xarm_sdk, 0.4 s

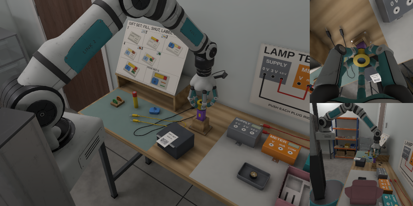R 591 -325 946, 0 0 -100, -95 31 0, 39, tips 0 -27 147, 27 -9 146, 16 22 147, -15 22 147, -26 -8 147. Camera -288 -437 1601, 75 28 -59, 31 -95 -6
arm.set_servo_cartesian([591.5, -325.1, 946.4, 179.8, -0.1, -108.3])
arm.set_gripper_position(207)
arm.move_thumb(0.0, -27.5, 147.0)
arm.move_index(26.5, -8.9, 146.4)
arm.move_middle(16.2, 22.1, 147.1)
arm.move_ring(-15.3, 22.3, 147.0)
arm.move_little(-25.7, -8.3, 146.6)

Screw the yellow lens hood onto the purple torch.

arm.set_servo_cartesian([591.4, -325.2, 945.1, 179.7, -0.1, -93.4])
arm.set_gripper_position(245)
arm.move_thumb(0.0, -32.2, 147.1)
arm.move_index(30.6, -10.4, 146.4)
arm.move_middle(18.7, 25.9, 147.1)
arm.move_ring(-18.4, 25.4, 147.0)
arm.move_little(-30.3, -10.0, 146.7)
